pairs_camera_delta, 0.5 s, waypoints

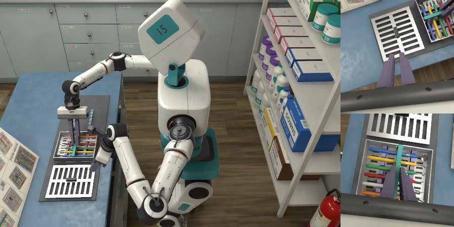R -442 132 1629, 0 96 29, -100 1 -3, 11. L -311 215 1420, -48 58 66, 15 -69 71, 13. Base. Camera 1299, 2 -72 -70

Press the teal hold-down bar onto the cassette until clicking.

R: position x=+0 y=+5 z=+3 rotation rx=-1.8 ry=+0.2 rz=-0.2 grip=-11 | L: position x=+0 y=+0 z=+0 | base forward=+0 left=+0 turn_left=+0.0
